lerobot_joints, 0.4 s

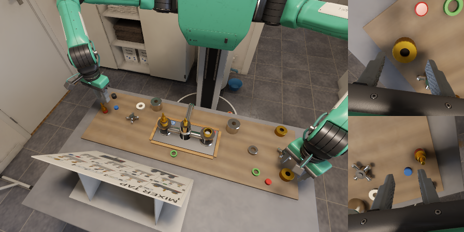R joints 116 60 -123 105 -81 77 49, 562 -374 126, 0 0 -100, -17 -99 0, 36. L joints 106 52 -123 87 -78 71 -14, 641 394 69, 0 0 -100, -70 -72 0, 64. Torso joints 654. Base. Camera 993 107 730, -56 -21 -80, -30 95 -4
{"right_j1.pos": 115.7, "right_j2.pos": 60.3, "right_j3.pos": -123.1, "right_j4.pos": 104.8, "right_j5.pos": -80.7, "right_j6.pos": 76.7, "right_j7.pos": 49.4, "right_grip.pos": 33, "left_j1.pos": 106.2, "left_j2.pos": 51.8, "left_j3.pos": -123.0, "left_j4.pos": 86.6, "left_j5.pos": -78.1, "left_j6.pos": 70.6, "left_j7.pos": -14.3, "left_grip.pos": 58, "t1.pos": 654.0, "forward.pos": 0.0, "left.pos": 0.0, "turn_left.pos": 0.0}

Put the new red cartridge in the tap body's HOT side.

{"right_j1.pos": 114.8, "right_j2.pos": 63.9, "right_j3.pos": -123.6, "right_j4.pos": 103.3, "right_j5.pos": -82.5, "right_j6.pos": 76.7, "right_j7.pos": 45.0, "right_grip.pos": 33, "left_j1.pos": 106.2, "left_j2.pos": 51.8, "left_j3.pos": -123.0, "left_j4.pos": 86.5, "left_j5.pos": -78.1, "left_j6.pos": 70.6, "left_j7.pos": -14.3, "left_grip.pos": 58, "t1.pos": 654.0, "forward.pos": 0.0, "left.pos": 0.0, "turn_left.pos": 0.0}
